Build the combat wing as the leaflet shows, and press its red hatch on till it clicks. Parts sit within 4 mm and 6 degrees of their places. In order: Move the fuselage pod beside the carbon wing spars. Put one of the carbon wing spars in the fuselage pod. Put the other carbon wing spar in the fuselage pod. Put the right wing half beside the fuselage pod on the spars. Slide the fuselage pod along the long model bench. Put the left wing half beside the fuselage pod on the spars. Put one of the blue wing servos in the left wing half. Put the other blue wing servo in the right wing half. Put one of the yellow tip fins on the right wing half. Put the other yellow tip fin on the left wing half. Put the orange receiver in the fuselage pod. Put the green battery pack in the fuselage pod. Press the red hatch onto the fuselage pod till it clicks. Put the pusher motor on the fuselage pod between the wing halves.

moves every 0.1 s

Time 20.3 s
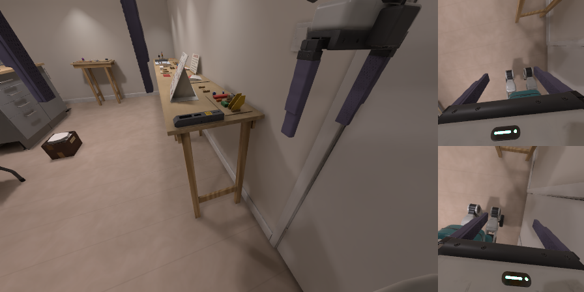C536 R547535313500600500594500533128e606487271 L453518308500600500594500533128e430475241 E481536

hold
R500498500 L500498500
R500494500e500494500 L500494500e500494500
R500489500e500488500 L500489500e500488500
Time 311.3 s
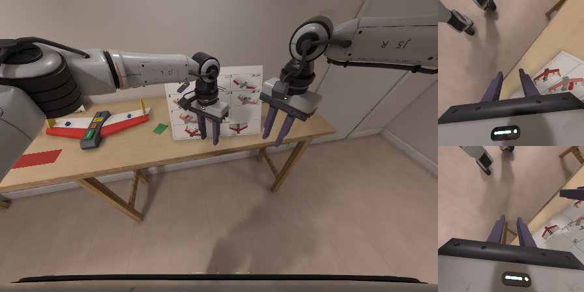C549 R541586330500600500434500575034e600512290 L490606349500600499415500553046e431525302 E500549

R499500500 L499500500 B473501446
B477501453
R499501501 B480501460
L499500501 B484501466
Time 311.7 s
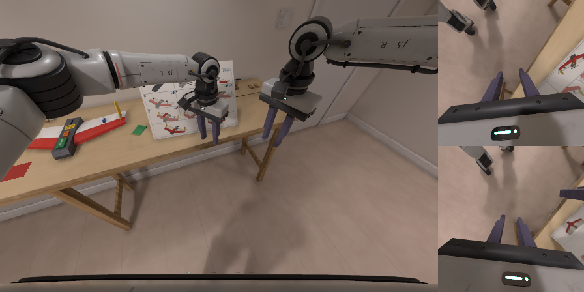C549 R541586330500600500434500575034e601512286 L490606349500600500415500553046e433525301 E500549

B487500473
L499500500 B491500482
B495500490
R498500501 B500500496
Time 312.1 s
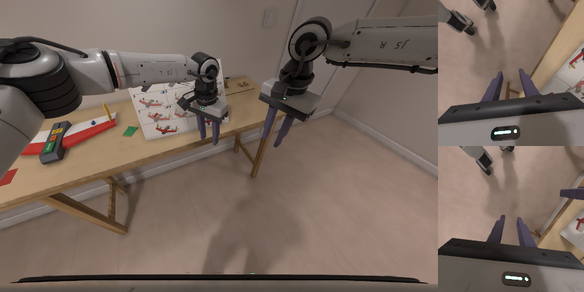C549 R541586331500600500434500575034e601512287 L490606349500600500415500553046e433525301 E500549

L499501501 B507500496
B516500491
B525499484
B534499478
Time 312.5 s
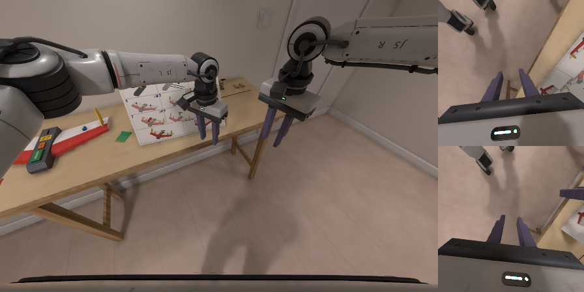C549 R540586331500600500434500575034e600512286 L490606349500600500415500553046e432525299 E500549

R502501501 B542499474
B550499470
B556498466
L501501501 B560498462
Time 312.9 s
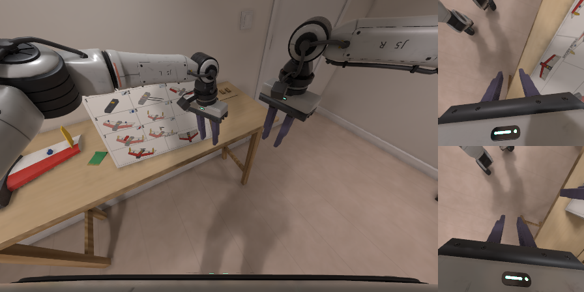C549 R541586331500600500434500575034e600512285 L490606349500600500415500553046e432525297 E500549

R500500500 B564498460
B567497458
R500500500 B568497458
L501500500 B568497458
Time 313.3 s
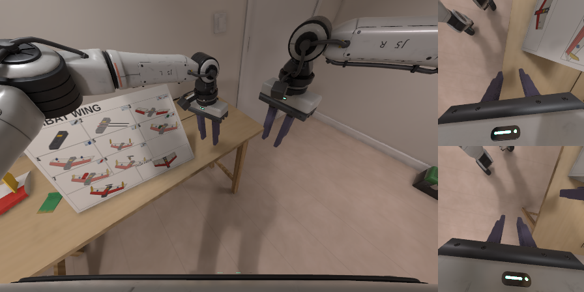C549 R541586330500600500434500575034e600512284 L490606349500600499415500553046e432525296 E500549

B566498459
B564498460
B560498462
B555498465
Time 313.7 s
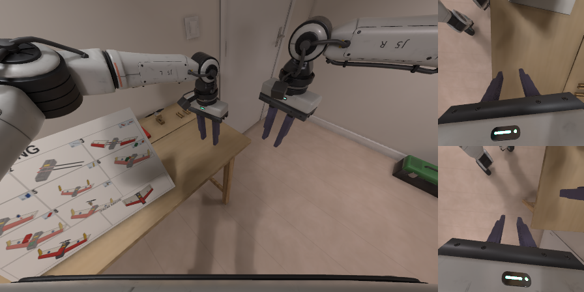C549 R541586330500600500434500575034e600512284 L490606349500600499415501553046e432525297 E500549

B549498469
B542499474
B534499479
B526500484
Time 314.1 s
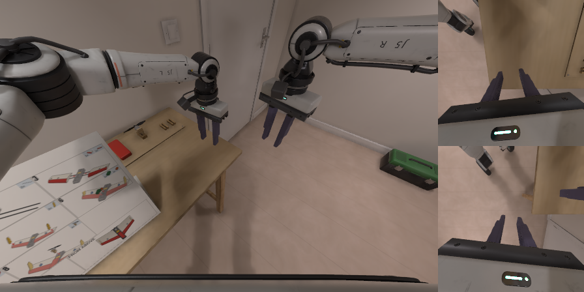C549 R541586330500600500434500575034e601512285 L490606348500600499415501553046e433525299 E500549

R499499499 L499499499 B517500490
B508500495
hold
hold
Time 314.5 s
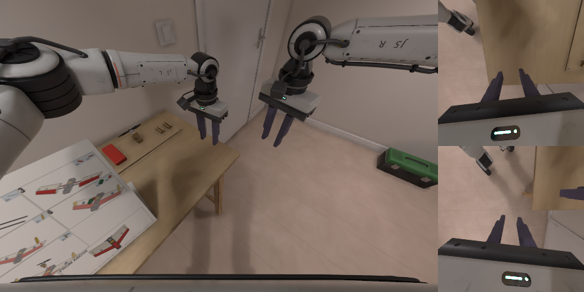C549 R540586330500600500434500575034e601512287 L490606349500600499415500553046e433525301 E500549

R500500500
hold
hold
hold
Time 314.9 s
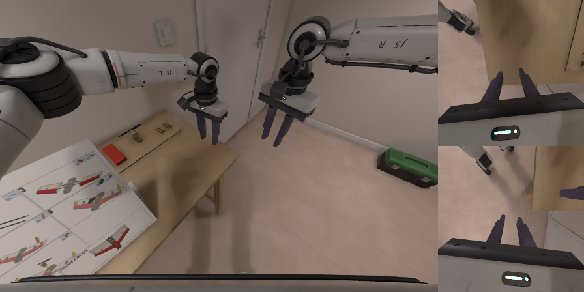C549 R540586331500600500434500575034e601512286 L490606349500600500415500553046e433525301 E500549

L486500500500506500516
L471500500500514500500
L458500500500520500500
L451499499500523500500
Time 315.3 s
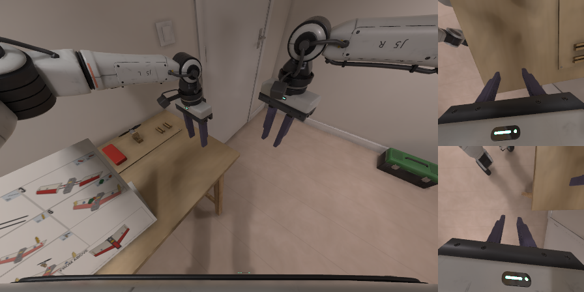C549 R540586331500600500434500575034e601512286 L476606348500600500430500571062e423525300 E500549

L448499499500525500500
L447500500500525500500
L447500500500525500500
L447500499499525501500
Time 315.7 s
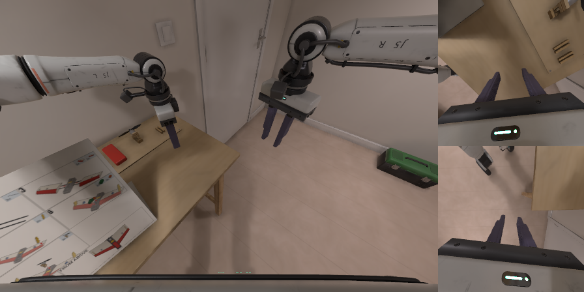C549 R540586331500600500434500575034e601512286 L452606348501600500461500592062e405525293 E500549

L447500499500525501500
L447500499500525500500e471501482
L447500499500526500500e474500482
L447499500500526501500
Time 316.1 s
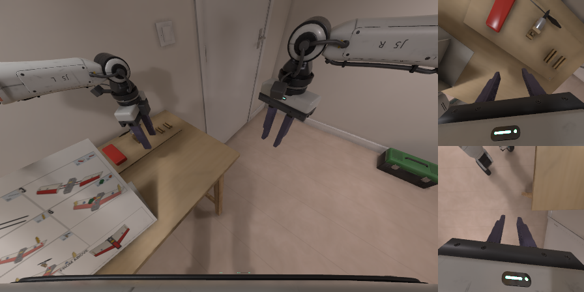C549 R540586331500600500434500575034e601512286 L429606348501600500499500600062e392526285 E500549

L447500500500525501500
L448500500500525501500
L447501499500525501500
L447501499500526500500
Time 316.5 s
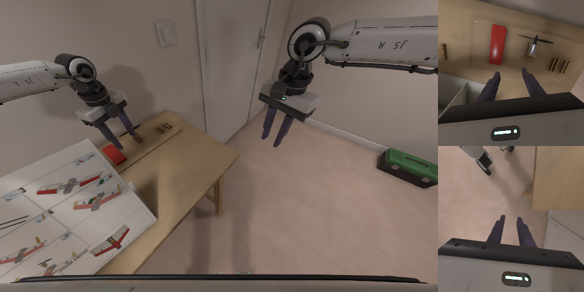C549 R540587331500600500434500575034e601512287 L406606347500600500536500593062e383528277 E500549

L448504500500526500500
L452509500500523501500
L468515500500515501500
L486518500500507501500
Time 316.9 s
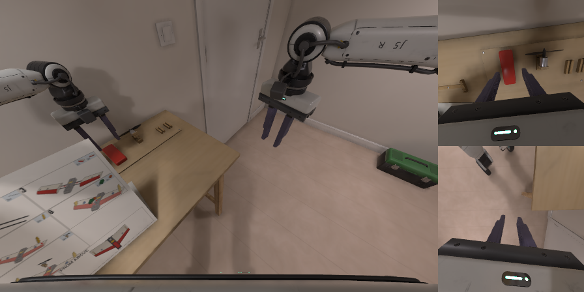C549 R540587331500600500434500575034e601512287 L389611347501600500560500580062e379532273 E500549

L497513500
L500506500
hold
hold
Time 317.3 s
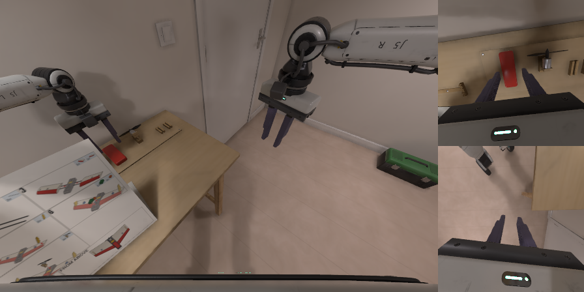C549 R540587331500600500434500575034e601512287 L388613347500600500561500579062e379533274 E500549

hold
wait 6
L499507497
L498515495
L497519496
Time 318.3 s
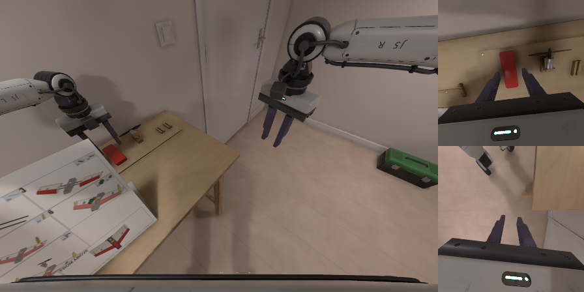C549 R540587331500600500434500575034e601512287 L388616346500600500561500579062e378534273 E500549

L498518498e501504501
L500518499e502503503
L500515500
L500510500
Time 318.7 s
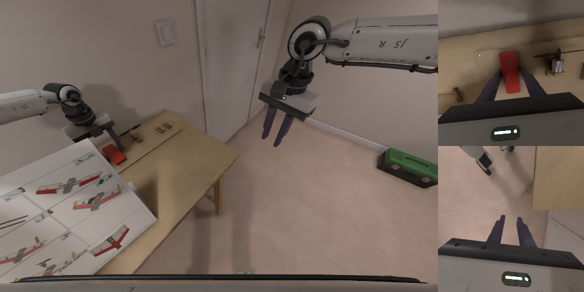C549 R540586331500600500434500575034e601512286 L387624345500600500561500579062e379536274 E500549

hold
hold
L500500500500500500460
L500500500500500500460
L500500500500500500460
